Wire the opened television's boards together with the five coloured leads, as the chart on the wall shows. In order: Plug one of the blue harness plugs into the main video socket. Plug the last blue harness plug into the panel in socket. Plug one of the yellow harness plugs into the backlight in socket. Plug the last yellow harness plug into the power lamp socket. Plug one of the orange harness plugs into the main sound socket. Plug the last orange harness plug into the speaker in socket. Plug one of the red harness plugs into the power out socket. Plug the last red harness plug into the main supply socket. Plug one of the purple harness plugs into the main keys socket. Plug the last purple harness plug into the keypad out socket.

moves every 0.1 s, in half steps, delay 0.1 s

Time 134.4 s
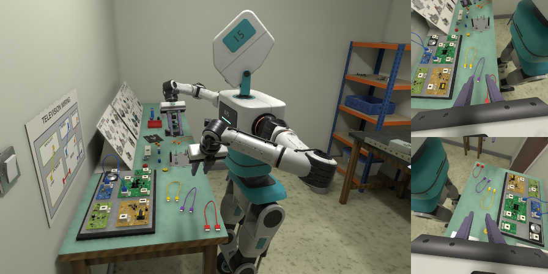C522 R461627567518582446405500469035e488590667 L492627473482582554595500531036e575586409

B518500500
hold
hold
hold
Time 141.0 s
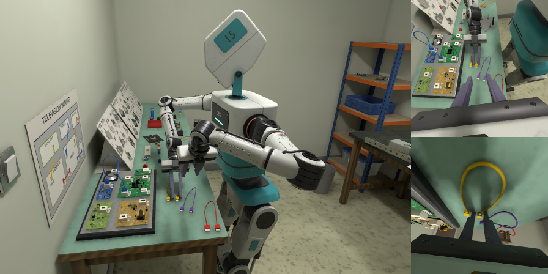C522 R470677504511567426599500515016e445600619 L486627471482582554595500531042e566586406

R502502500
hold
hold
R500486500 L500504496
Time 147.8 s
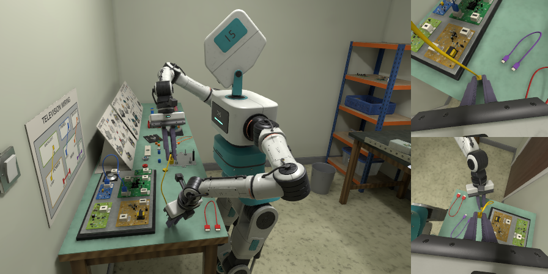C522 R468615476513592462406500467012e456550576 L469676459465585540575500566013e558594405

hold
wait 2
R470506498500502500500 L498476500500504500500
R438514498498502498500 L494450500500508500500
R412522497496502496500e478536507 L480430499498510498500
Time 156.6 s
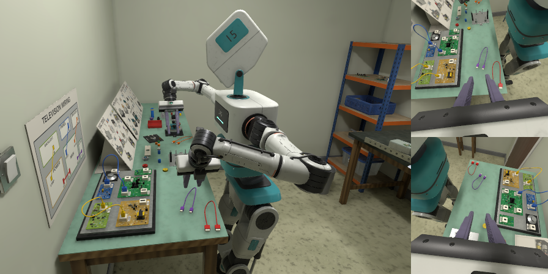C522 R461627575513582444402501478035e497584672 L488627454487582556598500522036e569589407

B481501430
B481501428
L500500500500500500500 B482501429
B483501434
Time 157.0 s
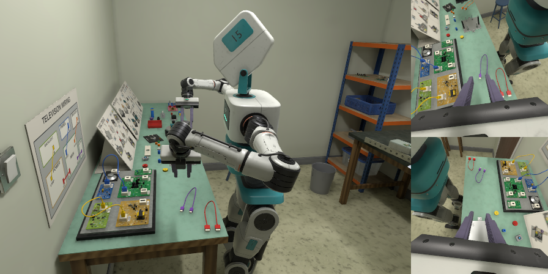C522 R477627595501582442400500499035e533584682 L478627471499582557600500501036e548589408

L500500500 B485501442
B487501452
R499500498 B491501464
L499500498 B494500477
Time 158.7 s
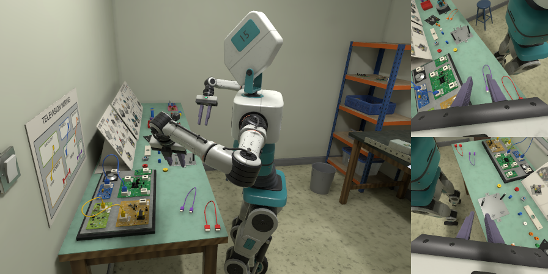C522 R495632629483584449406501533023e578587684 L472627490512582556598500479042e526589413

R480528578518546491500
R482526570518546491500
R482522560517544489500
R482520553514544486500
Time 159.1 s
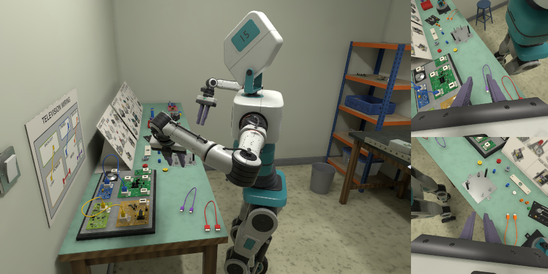C522 R491639647475591468423501563023e581589683 L472627490512582556598500479042e526589413

R482520548514546486500
R482520546512546485500
R483518540510544483500
R485518534509544484500
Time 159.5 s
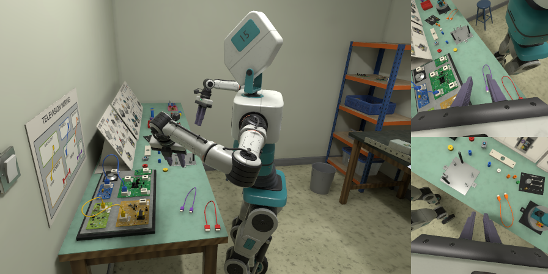C522 R488643658477596485449501586023e576587684 L472627490512582556598500479042e526589413

R485518532508546483500e456484498
R484516530505546482500e450480497
R483514528505544482500e449484496
R486516526502544482500e449484493
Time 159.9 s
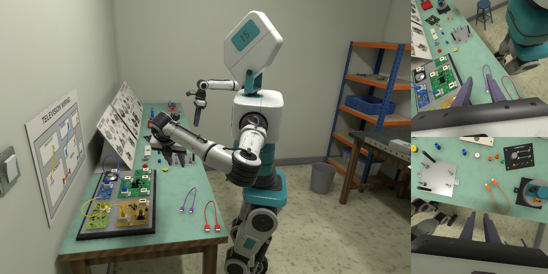C522 R484647665487599497481501598023e566584684 L472627490512582556598500479042e526589413

R487516523501544480500e448486491
R485514520499544481500
R485516517498544482500
R485514517496546483500
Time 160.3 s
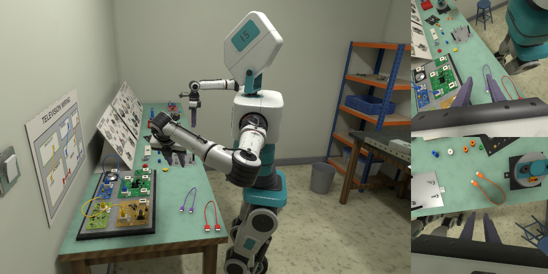C522 R481650670502600499515501599023e554581682 L472627490512582556598500479042e526589413

R486512514496546483500
R486514512493544483500
R483514511492544484500
R485512510490544485500
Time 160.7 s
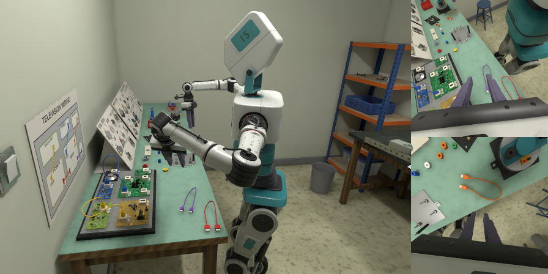C522 R478653673514599492548500588023e543581679 L472627490512582556598500479042e526589413

R486512507488544486500
R486514507487544487500
R484514506488544489500e467508483
R484514506486544490500
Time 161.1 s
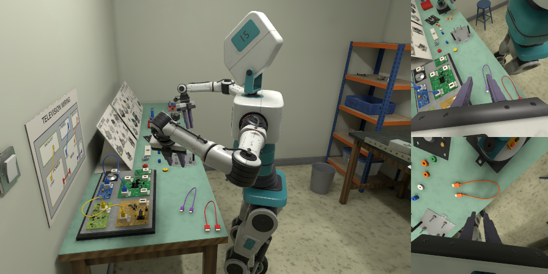C522 R474656675520595477575500566023e534584675 L472627490512582556598500479042e526589413

R483512504484544491500
R485514503484544491500
R486514500484544494500
R486514500483546497500
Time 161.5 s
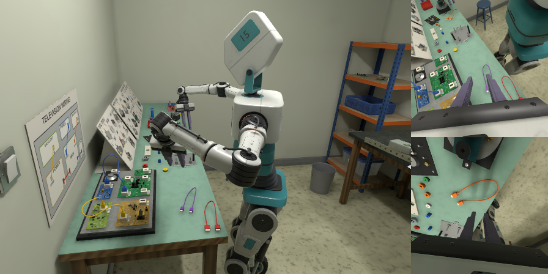C522 R471659676516590460593500537023e528588672 L472627490512582556598500479042e526589413

R484512498482546498500
R484514498482544498500
R483516497483544500500
R485516496481544501500
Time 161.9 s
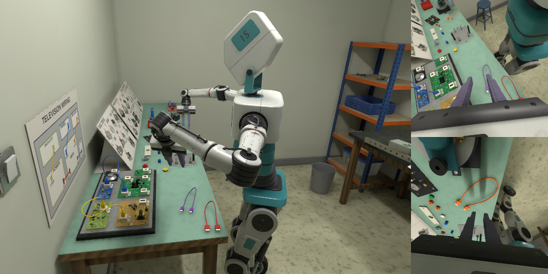C522 R468662676502583445600500503023e528594672 L472627490512582556598500479042e526589413

R487514494481546503500
R486516493482546505500
R484518491483544507500e569506528
R483520490484542508500e569506524
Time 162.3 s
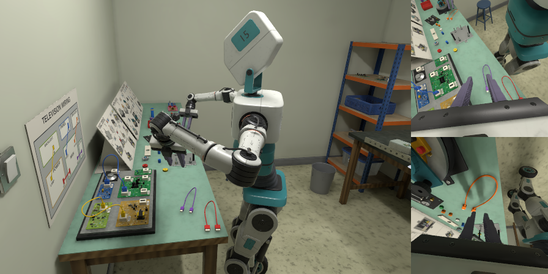C522 R465666675480575437595500469023e540598678 L472627490512582556598500479042e526589413

R487522487487534506500e554506516
R489520488492522506500e533510509
R493512493495510503500
R499504498498504501500
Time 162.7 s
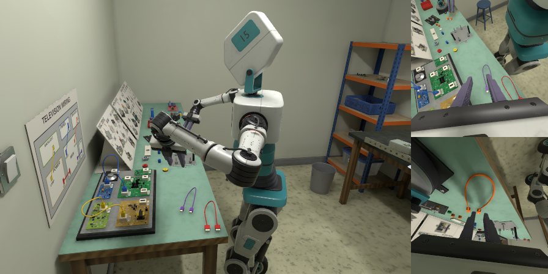C522 R461670672461567437585500447023e551600681 L472627490512582556598500479042e526589413

hold
hold
R493504490
R487508480
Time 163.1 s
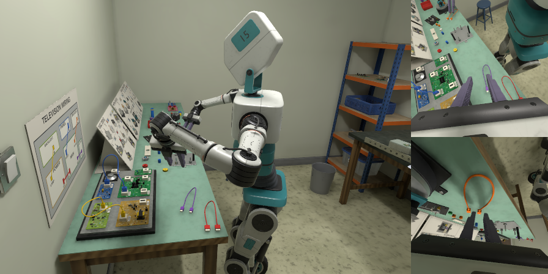C522 R461671672459567438583500445023e552600681 L472627490512582556598500479042e526589413

R482510473
R483514475503498501500
R486520478
R489524481e494518494
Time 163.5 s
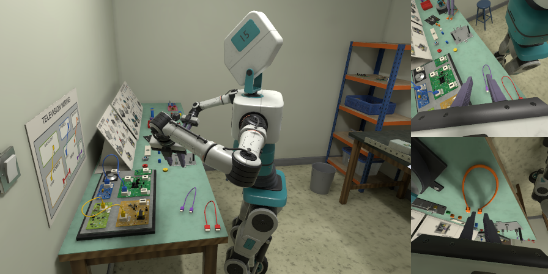C522 R458673667459567438584500446023e550601681 L472627490512582556598500479042e526589413

R491522487
R496516493
hold
R500502500
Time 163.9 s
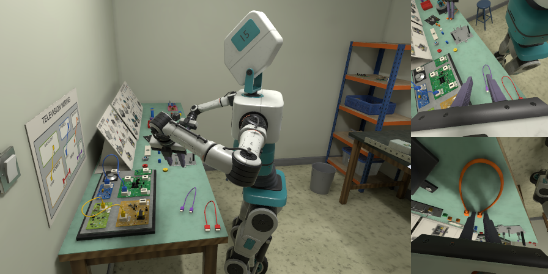C522 R456677664460567438584501446023e548604680 L472627490512582556598500479042e526589413

R500502500500500500476
hold
hold
hold
hold
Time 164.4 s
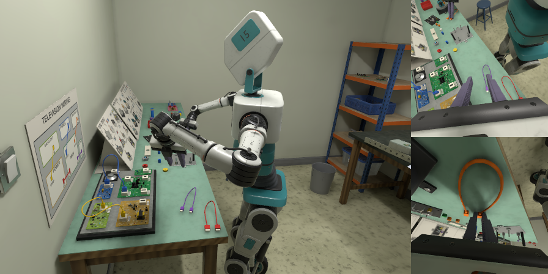C522 R456678664460567438584500446013e548604680 L472627490512582556598500479042e526589413

hold
hold
R500502500500500500500
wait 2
R500488500 L498504508
R500472500503500498500 L495508518
R495450496508498494500 L492512524
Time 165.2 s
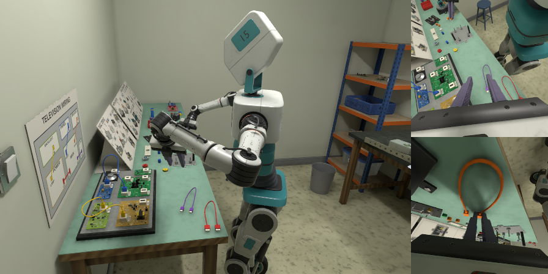C522 R456677664460567438584500446013e548604680 L472627491512582556598500479042e526589413

R489434491513492491500 L491514530
R481428479519486489500 L491514533500502500500
R474430469523478487500 L490514531500504500500
R464432461525470488500 L490514531500504500500
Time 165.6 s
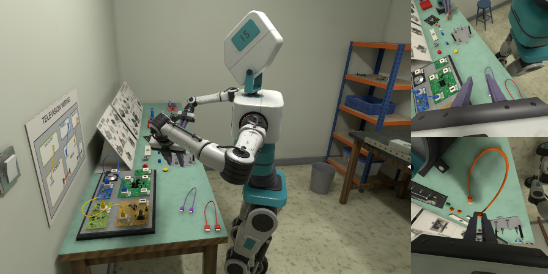C522 R454664661467575443587501451013e547597680 L470630497512582556598500478042e521588415

R456434452527464489500e406454460 L491516530500504500500
R453434447528462491500e400448444 L492516532501506502500
R451432449529462493500 L492516532501506502500
R452432450530460494500 L491514533500506500500
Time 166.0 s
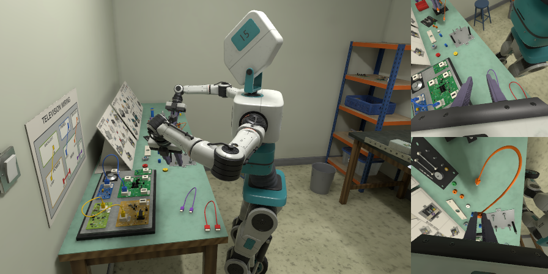C522 R445649652487588453597501474013e528587672 L469633504515582555597500474042e515587417

R452432453529460497500 L492514532500506500500
R458432459529460500500 L492514532500506500500
R469432465528460503500 L491514530500506500500
R482432476528460505500 L492514532501506502500
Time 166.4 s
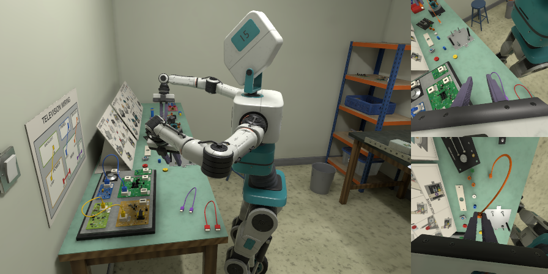C522 R435634642501596472600500505013e508577652 L467637511517582554595500470042e507587421

R491432487528460505500 L492516532501508502500
R503432498527460508500 L492516532500508500500
R512434504527460511500e526446514 L492516532500508500500
R517434510525462512500 L495514532500508500500
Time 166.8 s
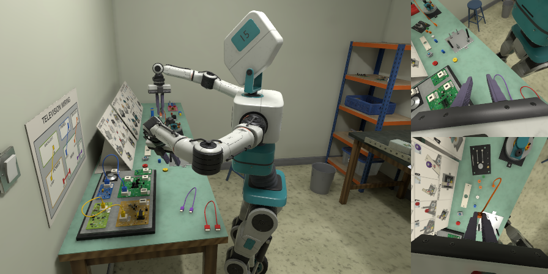C522 R432619638502600494594500535013e505567642 L465640518520582553593500464042e500587425

R518434509523462513500 L494514531500508500500e473496521
R517436510522460514500 L494516531500508500500
R517436510521460517500 L492516532501510502500
R519434507519460518500 L495516532501510502500
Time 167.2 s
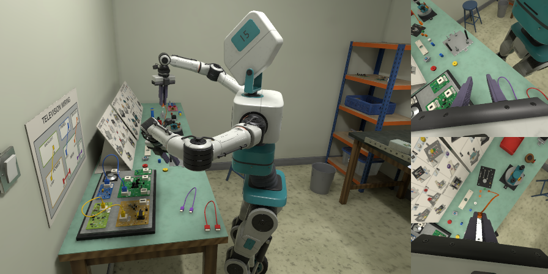C522 R436604640490599512579500562013e514557649 L464643525524582552591500458042e493587431

R523434499518460519500 L494516531500510500500
R528440484515460519500 L494516531500510500500
R535448469511460517500e553480532 L494516531500512500500
R545468448507460510500e548488528 L496516529500512500500
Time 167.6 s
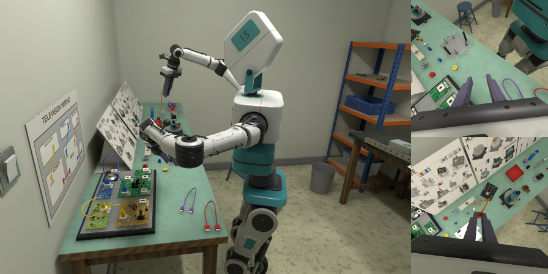C522 R441590640470593520556500583013e525552657 L462647532528582550587500451042e487588437

R554490433503462505500e536498524 L496516529500512500500
R560500417500462500500e527500518 L496518529500512500500
R567502402499460498500e518496509 L497518528501512502500
R571500390499460498500e510492501 L499516527501512502500
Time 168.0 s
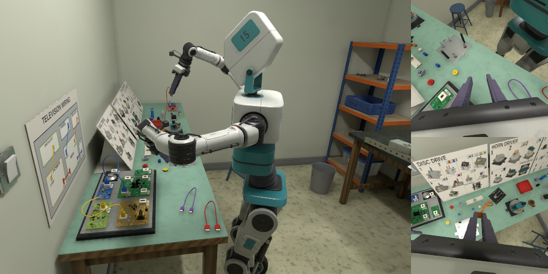C522 R452586625460591513529500596013e534550663 L461651538533582547582500442042e481590445

R573500383499460498500e502488492 L496516527500512500500
R572508382498460497500e494488487 L496516527500512500500
R569520384498458497500e487490485 L499518527500514500500
R563542390498458497500e481498486 L501516526500514500500
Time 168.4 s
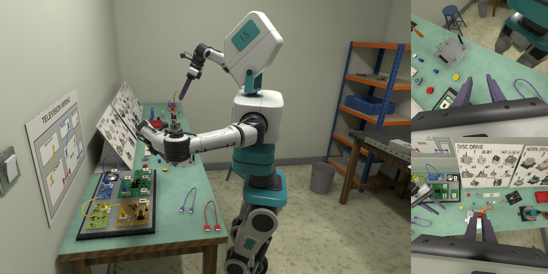C522 R468586601458591500499499600013e535547662 L461654544538582544576500435042e476592452

R558562401499460498500 L501516523500514500500
R548568417497460499500 L501518523501512502500
R538568431498460497500 L501518523501512502500
R526558449498464497500 L503516522498514501500
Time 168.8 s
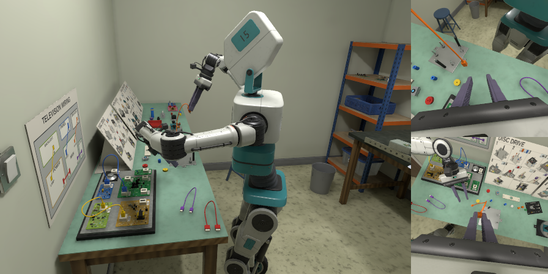C522 R481598580459591488468499595013e530548659 L461658550542582539568500427042e473594460

R517548464497468499500 L505516521498514501500
R511542481497476499500 L506518520500514500500e491504533
R506538491499484498500 L508520519500512500500e491504533
R501532497500492500500 L509516513500508500500
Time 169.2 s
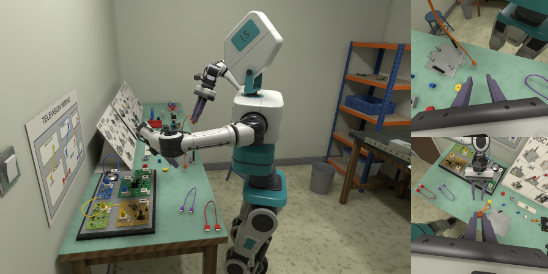C522 R485609572465591478447500585013e526554660 L462662555546582534560500420042e470596468

R499524498 L510514508500504500500
R500512500 L505506504501502502500
hold
hold
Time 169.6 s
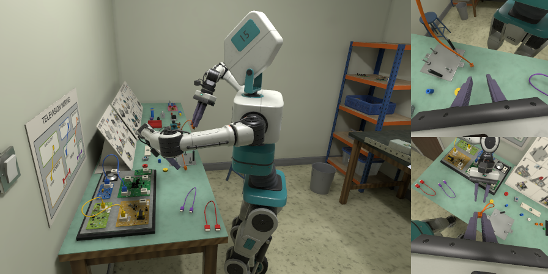C522 R485615571466591477444500583013e524557660 L464665557548582532556500417042e469597471

hold
L500500500
hold
hold
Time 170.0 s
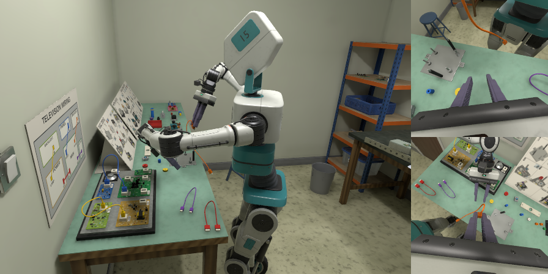C522 R485615571466591477444500583013e524557660 L464665557547582532556500417042e469597471

hold
hold
hold
hold
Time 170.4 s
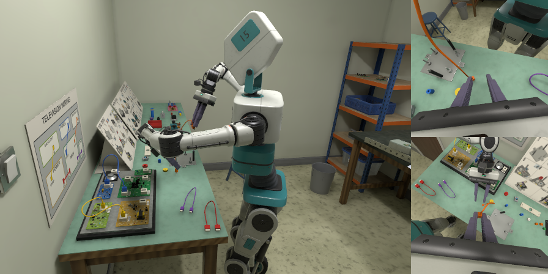C522 R485615571466591477444500583013e524557660 L464665557547582533556500417042e469597471

hold
hold
hold
hold
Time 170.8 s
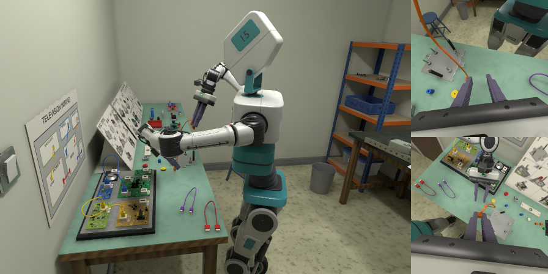C522 R485615571466591477444500583013e524557660 L464665557547582533556500417042e469597471

hold
hold
hold
hold
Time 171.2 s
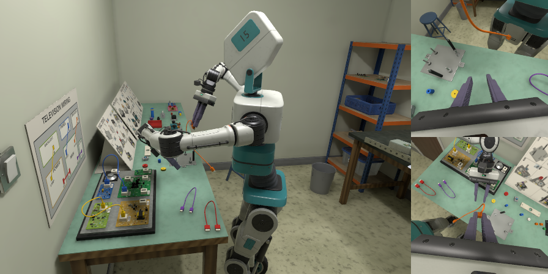C522 R485615571466591477444500583013e524557660 L464665557547582533556500417042e469597471

hold
hold
hold
hold
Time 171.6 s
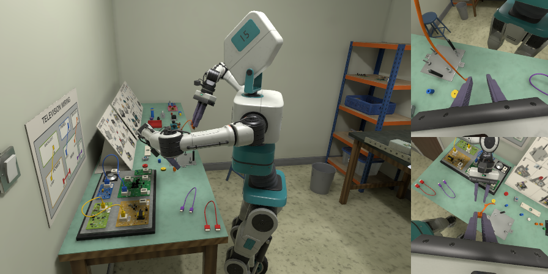C522 R485615571466591477444500583013e524557660 L464665557547582533556500417042e469597471

hold
hold
hold
hold
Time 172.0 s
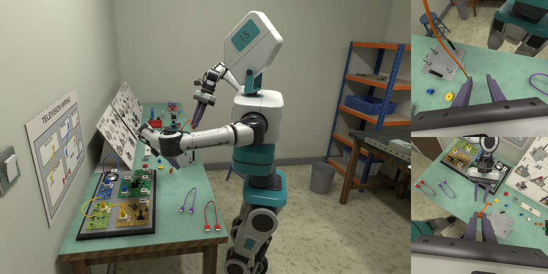C522 R485615571466591477444500583013e524557660 L464665557547582533556500417042e469597471

hold
hold
hold
hold
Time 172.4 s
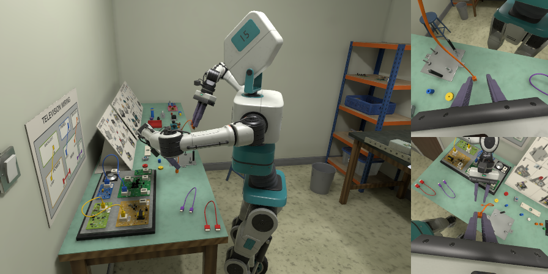C522 R485615571466591477444500583013e524557660 L464665557547582533556500417042e469597471

hold
hold
hold
hold
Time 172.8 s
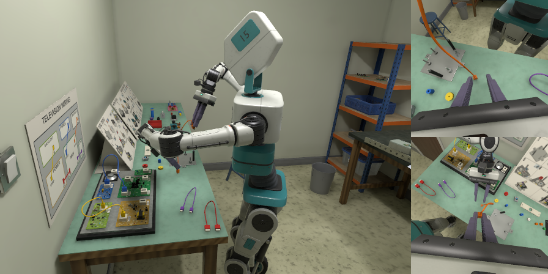C522 R485615571466591477444500583013e524557660 L464665557547582533556500417042e469597471

hold
L525492498499494498500
L553484496499484496500
L563480496499470496500
